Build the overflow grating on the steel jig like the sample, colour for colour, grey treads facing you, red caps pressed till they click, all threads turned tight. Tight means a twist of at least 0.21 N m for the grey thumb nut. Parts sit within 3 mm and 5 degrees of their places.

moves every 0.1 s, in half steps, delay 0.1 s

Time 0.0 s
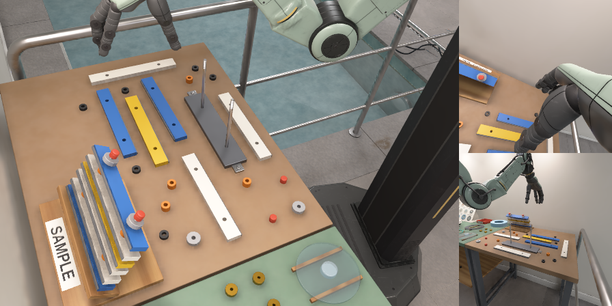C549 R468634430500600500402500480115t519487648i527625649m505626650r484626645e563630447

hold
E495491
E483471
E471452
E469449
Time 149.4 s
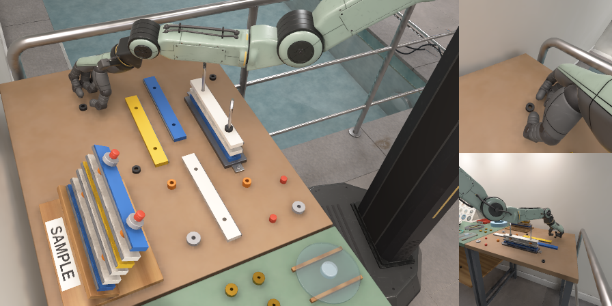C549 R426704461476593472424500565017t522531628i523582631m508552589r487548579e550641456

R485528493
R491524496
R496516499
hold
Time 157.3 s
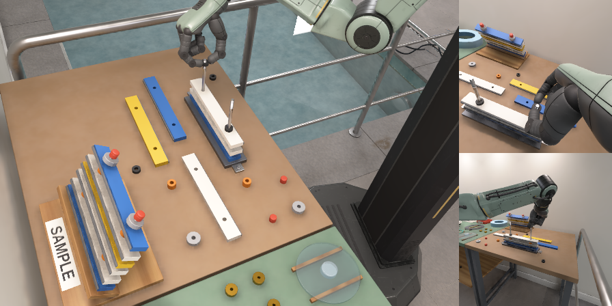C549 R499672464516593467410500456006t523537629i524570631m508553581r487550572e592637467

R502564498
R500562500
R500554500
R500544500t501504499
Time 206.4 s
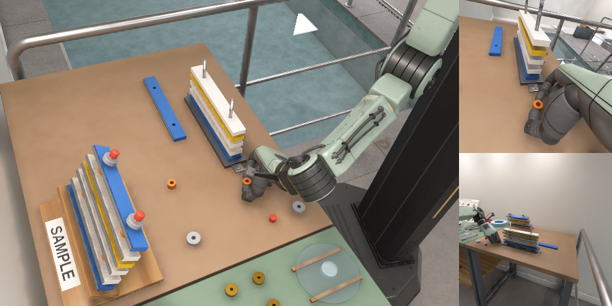C549 R527710405463593503509500600007t523537627i524574629m508553579r486550571e607640434

Rt499502500i500498500m500501498r500501498
Ri500498500m500501499r500502499
Rt499503500i500498500m500501499
hold
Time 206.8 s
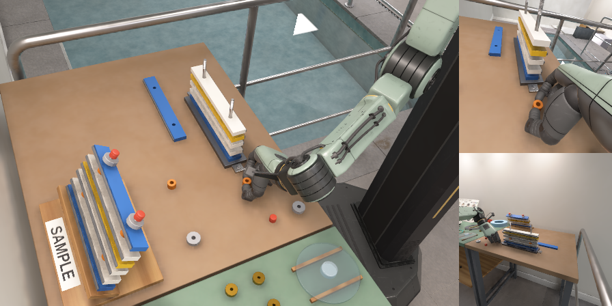C549 R527710405463593503509500600006t523539627i524573629m508554576r486551568e607640434

Rt500503500i501497500
hold
R502496500500498500500
R504484499500496500500
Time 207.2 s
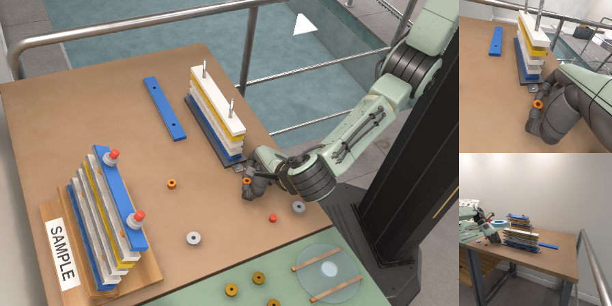C549 R527709405463593503509500600006t523539627i525573630m508554576r486552568e607640434

R511460496500486500500i500497499
R520442494500472500500t500502500i500498499m500499502r500499501
R524432495500460500500t500501500m500499504r500498503
R525428497500452500500t500502500m500499504
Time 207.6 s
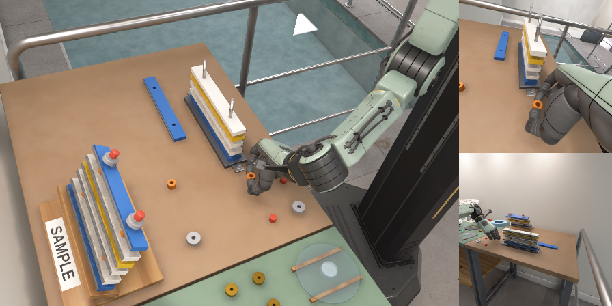C549 R530702404463593499497500600005t523539628i524573630m508554576r486552568e612642439

R518426502500444498500
R509424508500438498500t500503499i500497499
R499424516500436500500t501504499m500500499r500501499
R489432522502438500500t501504498m500501498r500501498
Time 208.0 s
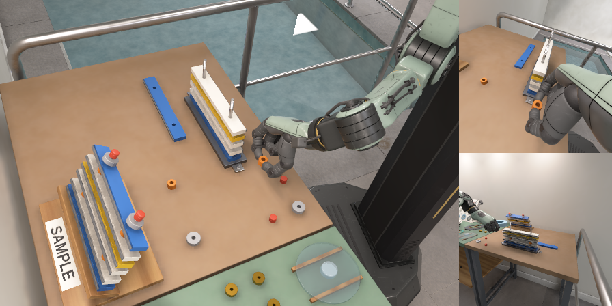C549 R534685403468593484457501590005t522539628i524573630m508553580r486550571e623644452

R483442525502442500500i501496498m500501497
R478452526502448500500r500501498
R478460528500452500500m500500498
R478464528500452500500
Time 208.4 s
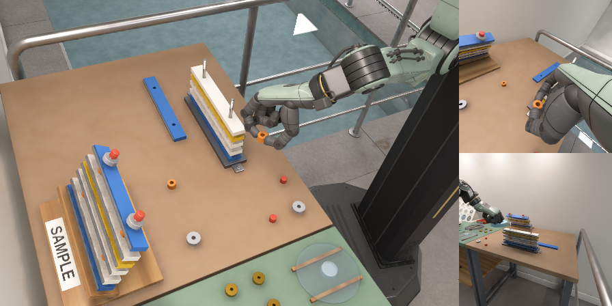C549 R531672408479594473423501563005t523539628i524573630m508554577r486551568e633643460

R476470530500454502500
R475476532500456502500
R476480530500458502500
R476484530500458502500
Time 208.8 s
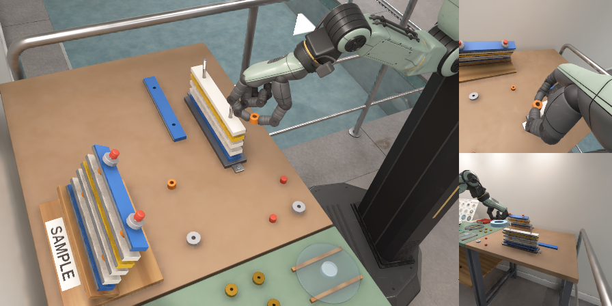C549 R526666414490594468405501532005t523539628i524573630m508554576r486552568e636643458

R475488532500456502500
R475488534498454502500
R474492536498452502500
R472498537498448500500
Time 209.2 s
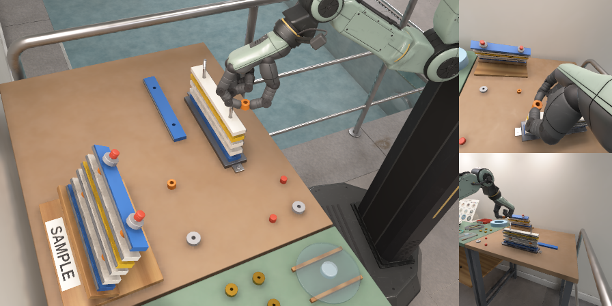C549 R521663421501594465400501499005t523539628i524573630m508554576r486552568e630644454

R474504538496448499500
R480510531496458499500
R486514520498472500500
R494512509500486500500
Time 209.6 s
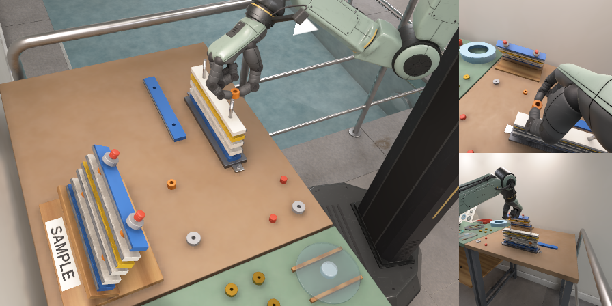C549 R516664429514593465407500463005t523539628i524573630m508554576r486552568e615643454

R499510504
Rt500503499i500497499
Rt500502500i500498500m500500501r500499501
Rm500499503r500499503
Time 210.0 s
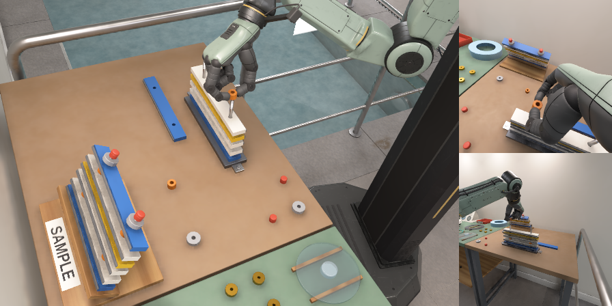C549 R516666430516593466410500457005t523539628i524573630m508554576r486552568e612643455

Rm500499504r500498504
Rm500499504
hold
hold
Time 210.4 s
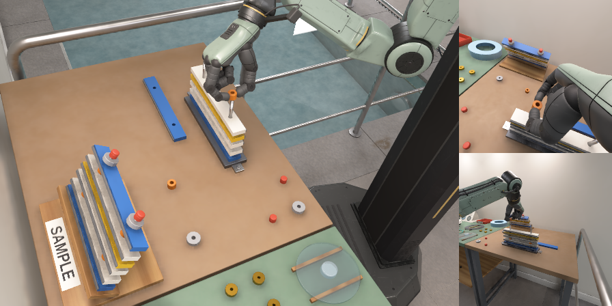C549 R516666430516593466410500457005t523539628i524573631m508553580r486550571e612643455

R502502500
R502506500
R502510500
R502516500
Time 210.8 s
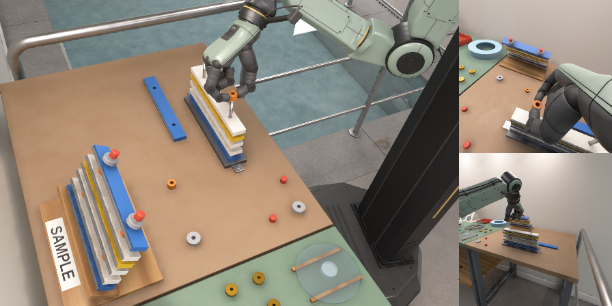C549 R516667430516593466410500457005t523539629i524573631m508553581r486550572e613643455

R500530500
R500542500
R500550500
R500550500
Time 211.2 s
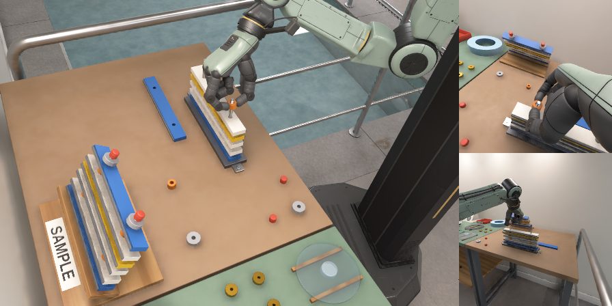C549 R516674430516593466410500457005t523539629i524573631m508553581r486550572e614643455

R500536500
R500520500
R500508500r500500501
Rm500500501
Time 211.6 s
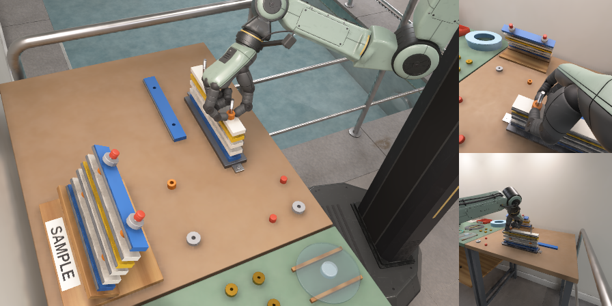C549 R516681430516593466410500457005t523539628i524573630m508553581r486550572e616643454

hold
Rt501503499
Ri501497498m500500499r500500499
Ri500497499
Rt500501500i500499500
R500500500t499500500i500501500m500500501r500500501
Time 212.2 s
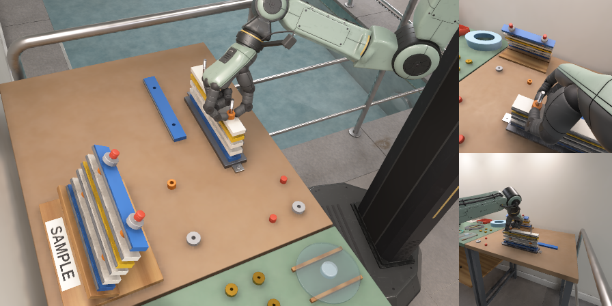C549 R516681430516593466410500457004t523539628i524573630m508553581r486550572e616643454

Rt500499500i500501500r500500501
R500498500500498500500t500498500i500501500
R500490502i500501500
R495480505500496500500t500496500i500503500
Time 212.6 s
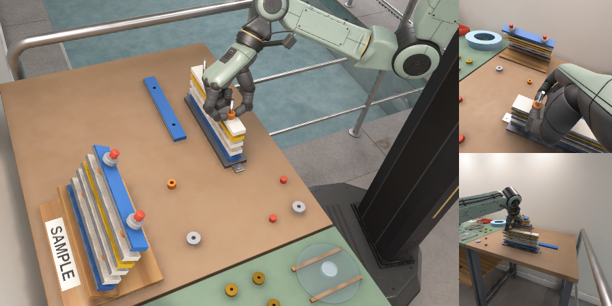C549 R516681430516593466410500457006t523538628i524574630m508553582r486550573e616643454

R477470512500486500500t500493502i499507500m500500502r500499502
R456466516502476500500t499495500m500500505r500499504
R432480503502470500500m500500506r500499505
R416502483502468500500r500500504
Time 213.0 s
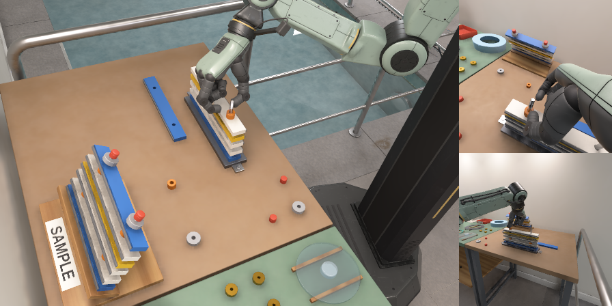C549 R512675433519593468415499448016t523532629i523580630m508552584r486549575e607642456

R417528455502478500500m500500503r500500503
R426550430502490502500
R443568419
R455576419500502502500
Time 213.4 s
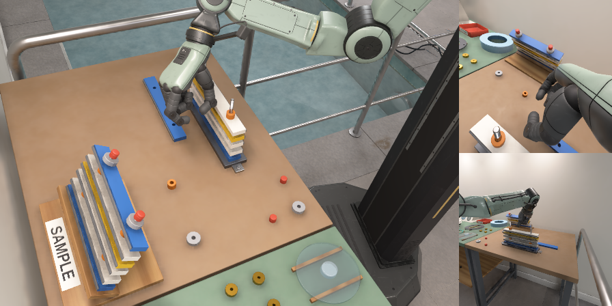C549 R494680424525593473425501434016t522532628i523581630m508552589r486549579e585636456

R466582426
R475580434498504502500
R486566450
R493544466500504502500
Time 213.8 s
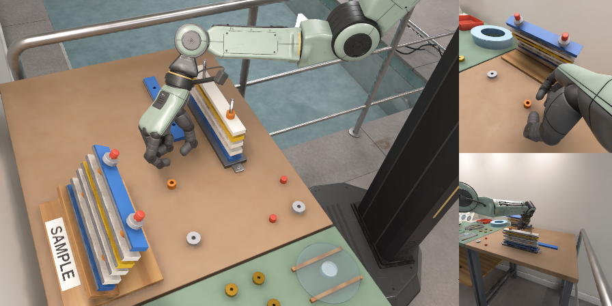C549 R486697408526593472425501434016t522532628i523581630m508552589r486549579e576631451

R499522484500504502500
R501508496
hold
hold
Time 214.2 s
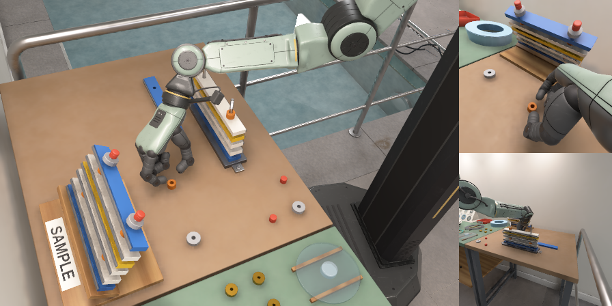C549 R485703403525593472424500435016t522532628i523581630m508552589r486549579e574630449

R500500500
hold
hold
R499506494
R498512487
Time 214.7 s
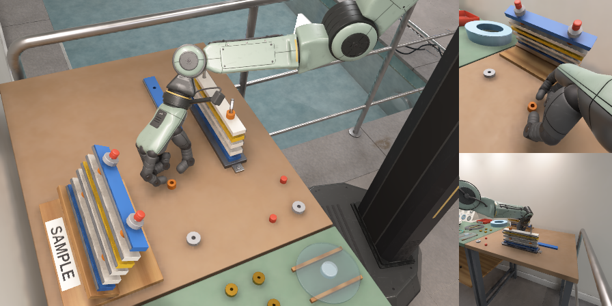C549 R485704403524593471424500435016t522532628i523581630m508552589r486549579e574630449

R499520485
R500526488
R502524492
R500514498
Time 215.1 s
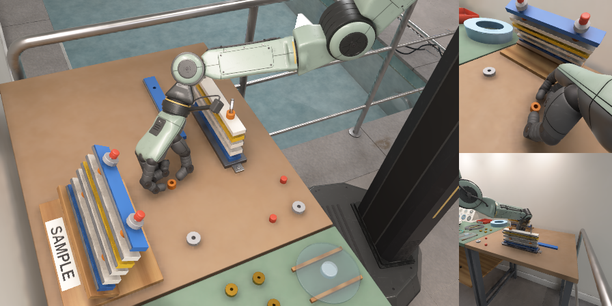C549 R485708400524593471424500435016t522532628i523581630m508552589r486549579e572629448

R500506500
hold
hold
Rt499503501i500497501
Rt499504501i500496501
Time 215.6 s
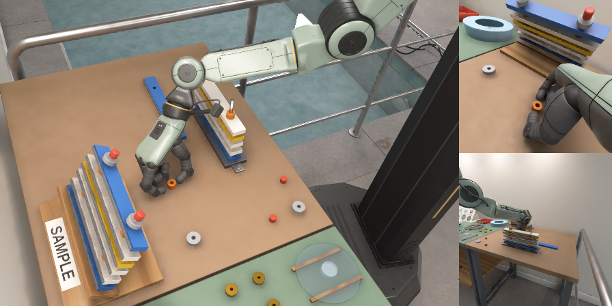C549 R485709400524593471424500435016t523532628i523581630m508552589r486549579e571629448

Ri500495500
Rt500503500i501495500
Ri501495500
Rt500502500i501495500
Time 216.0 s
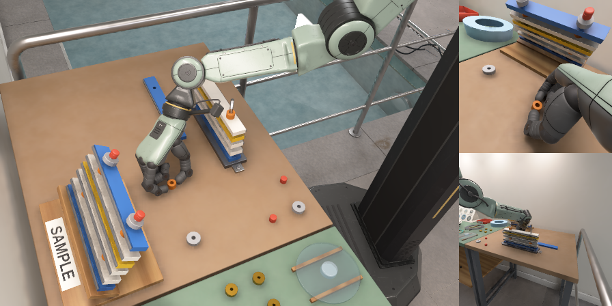C549 R485709400524593471424500435009t523535628i524575631m508552589r486549579e571629448

Rt499503500i500495500
Rt499499500i499500500
Rt499501500i500499499m500500499
Rt500503499i501497498m500500496r500500496
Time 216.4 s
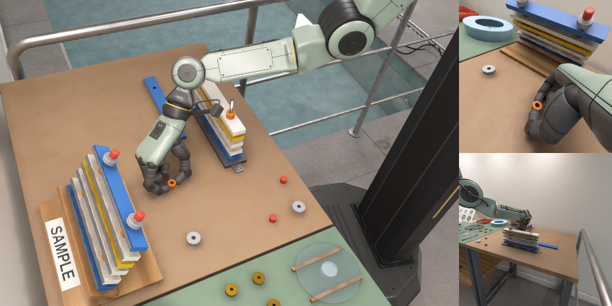C549 R485709400524593471424500435007t523536628i524572631m508552589r486549579e571629448

hold
Rt500503499i501496498m500500496
R500504500m500500496r500500497
Rt500503500i500496499m500500496r500500497
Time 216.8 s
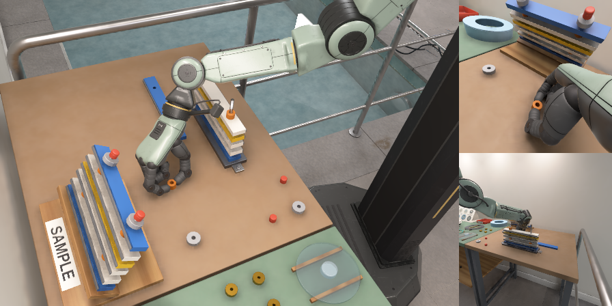C549 R485709400524593471424500435005t523537628i525571630m508552585r486549576e571629448

Rm500500496r500501497
R502498500m500500496r500501497
R504488503500502500500
R505470513t500502499m500500497r500501497
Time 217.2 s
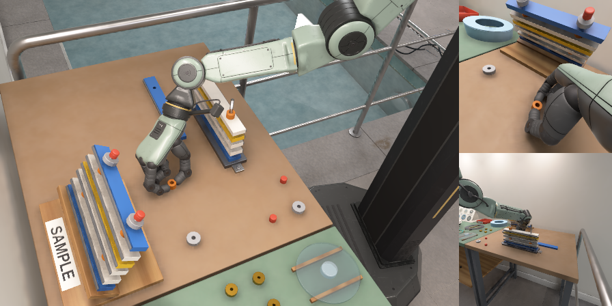C549 R485709400524593471424500436005t523537628i524571630m508553579r486550571e572629448

R508450530500504500500t500501499i500498499m500501499
R514436550500506500500m500501501r500501500
R521430568500508500500m500500503r500500502
R523426576500508498500t500502499i500497498m500500502
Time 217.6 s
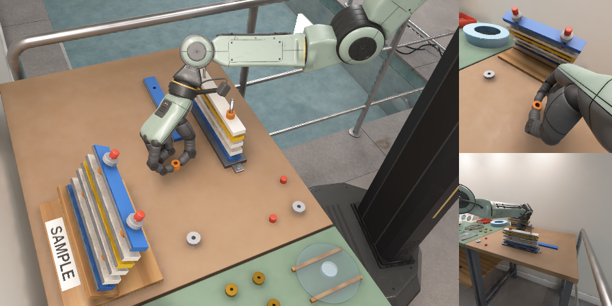C549 R487697408522593471421499439006t523537628i524571631m508553578r486551570e579633451

R526424585500508498500i501496498r500499500
R527422589500508498500t500503499m500500498r500500499
R526424591500508498500m500501497r500501498
R526426595500510498500t501504499i501495498r500501498
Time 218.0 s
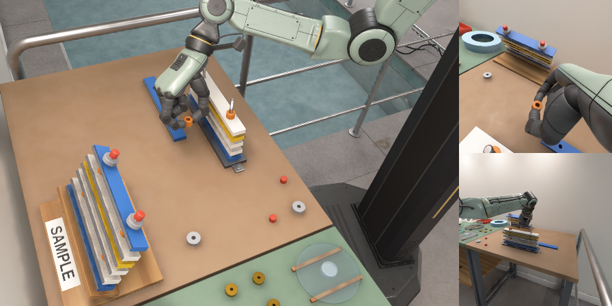C549 R493680427519593469417499445006t522538628i524571630m508553579r486550570e589637456

R525432599500510498500m500501498r500501498
R524440603501510496500
R519452606499510496500
R513468598498508498500
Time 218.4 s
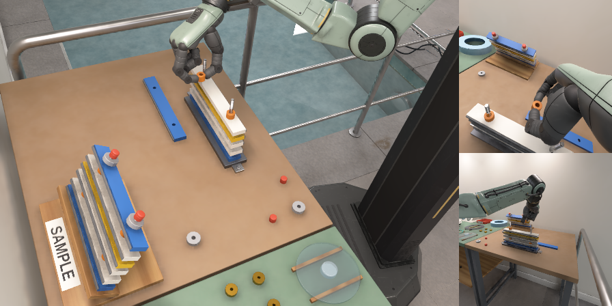C549 R498667446517593468413499451006t523537628i525571630m508554576r486551568e592638462

R506490579500506498500
R503506554500506498500
R501512527t500503499i500496499
R500510508500500498500t500502499i500498499m500499501r500500501
